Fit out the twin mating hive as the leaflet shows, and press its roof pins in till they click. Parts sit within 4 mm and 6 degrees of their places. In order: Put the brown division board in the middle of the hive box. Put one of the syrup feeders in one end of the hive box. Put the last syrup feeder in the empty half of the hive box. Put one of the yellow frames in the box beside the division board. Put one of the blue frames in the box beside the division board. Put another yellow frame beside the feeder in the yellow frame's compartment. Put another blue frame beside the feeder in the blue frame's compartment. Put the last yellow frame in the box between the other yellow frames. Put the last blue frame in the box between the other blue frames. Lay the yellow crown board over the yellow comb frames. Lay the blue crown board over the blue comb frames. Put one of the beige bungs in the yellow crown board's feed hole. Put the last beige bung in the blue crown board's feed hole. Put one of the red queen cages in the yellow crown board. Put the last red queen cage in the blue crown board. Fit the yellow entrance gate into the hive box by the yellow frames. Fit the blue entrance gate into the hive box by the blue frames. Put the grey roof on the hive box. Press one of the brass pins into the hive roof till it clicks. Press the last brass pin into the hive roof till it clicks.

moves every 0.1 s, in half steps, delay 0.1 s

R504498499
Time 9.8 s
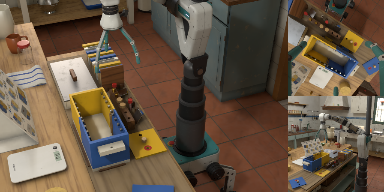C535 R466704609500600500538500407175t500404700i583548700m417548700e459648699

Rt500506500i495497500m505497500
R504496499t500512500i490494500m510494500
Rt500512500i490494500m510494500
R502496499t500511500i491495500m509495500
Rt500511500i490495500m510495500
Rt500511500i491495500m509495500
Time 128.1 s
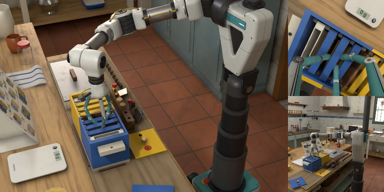C535 R451763584502600499464502593028t500477700i517509699m485509699e475693671

Ri502506501m501499501
hold
Ri502507501m502498500
Rt500496500
Rt500497499
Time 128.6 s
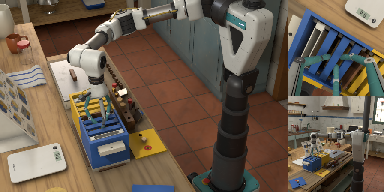C535 R451763584502600499464502593027t500477701i516510699m485509700e475693671

R504496499t500498499i502505501m501498499
R504484499t500499501i501502501m500499500
R504470499i501500500m499500500
R504450499t500498501i501500500m498501500
R510440500500502500500t500498500i502501499m498501500
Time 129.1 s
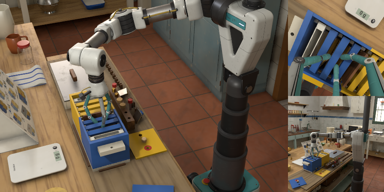C535 R451760584502600499464502593029t500476701i517510700m484510700e474691671

R534444505501512502500i503502500m495503500
R564456512501522502500t500500499i502501500
R605476518501536502500t500501499
R633496522502546499500t500502499m499500499
R644530524502550499500
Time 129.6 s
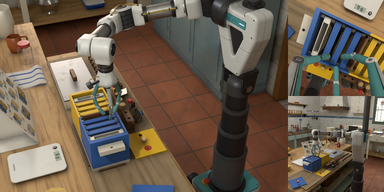C535 R466752587500600499482501598035t500476700i520512699m479512700e474690675

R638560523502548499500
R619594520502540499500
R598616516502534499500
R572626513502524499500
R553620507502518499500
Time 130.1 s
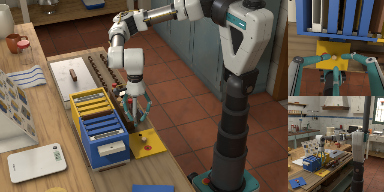C535 R489771591500600500511500599034t500476700i520512699m479512699e477702679

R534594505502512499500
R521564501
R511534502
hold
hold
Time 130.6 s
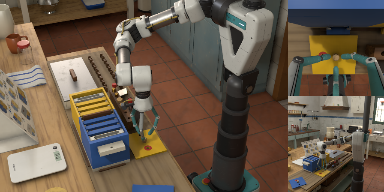C535 R494785592501600500516499599034t500476700i520512699m479512699e480709679

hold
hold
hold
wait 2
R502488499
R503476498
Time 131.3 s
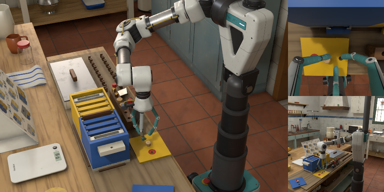C535 R494785592501600500516500599034t500476700i520512699m479512699e480709679

R506466495
R512466489
R519490478498502501500
R525514471
R525530471
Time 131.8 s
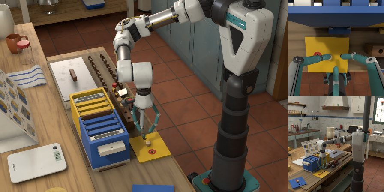C535 R495781590500600500516500599034t500476700i520512699m479512699e479708676

R522526476501502502500
R513516485
hold
hold
hold
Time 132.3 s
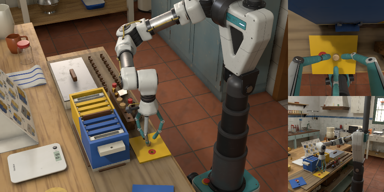C535 R499785586500600500518500598034t500476700i520512699m479512699e480710672

R503512500
R503526500497498500500
R503536500
R503532500
R503522500500500500500
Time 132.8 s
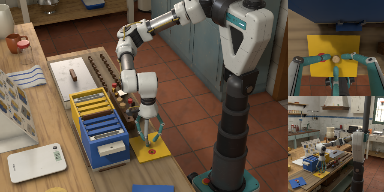C535 R499791586500600499517501599034t500476700i520512699m479512699e481713673

hold
hold
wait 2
Rt500505500i496498500m504498500
hold
Rt500505500i496497500m504498500
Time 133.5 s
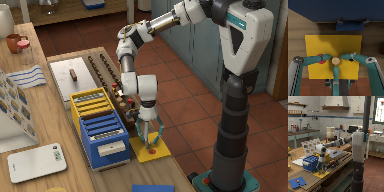C535 R499792586500600499517501599029t500479700i518511699m481511699e482713673

Rt500505500i496497500m504498500
Rt500505500i496498500m504498500
Rt500501500i499500500m504498500
Rm504498500
Rt500508497i491494496m508495497
Rt500515495i482489493m515491493
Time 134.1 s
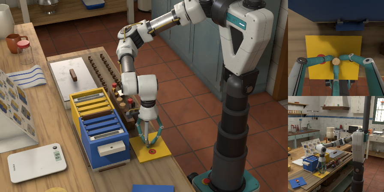C535 R499792586500600499517501599020t500484700i515509700m487508700e482713673

Rt500516494i480489492m517490492
Ri481489493
Rt500514496
Rm517490493
hold
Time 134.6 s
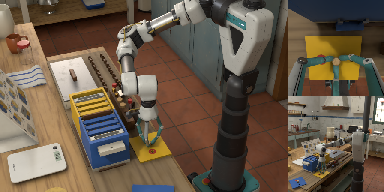C535 R499792586500600499517501599016t500486699i513508699m488508699e482713673

hold
R502482499
R502464499
R502432499
R503406500
R497378502t500516494i478488491m520489492
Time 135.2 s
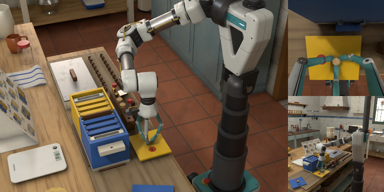C535 R499785586500600499517501599016t500486699i513508699m488508699e480710673

R489360506t500518493i476487489m522488490
R475352514t500520493i473485488m525486489
R458352524t500519493
R432372539
R409398552
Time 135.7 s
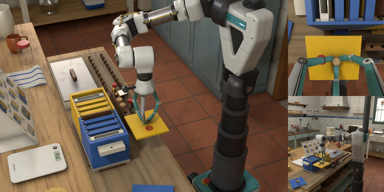C535 R493756589500600499517501599016t500487699i513508699m488508699e475696676

R398434558
R398462558
R390486561502498499500
R380496567501498502500
R367508573501498502500
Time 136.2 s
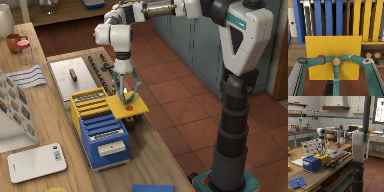C535 R471745601501600499516501599016t500487699i513508699m488508699e475689690

R364514576
R372522573
R386524564
R414522548
R443514534501498502500
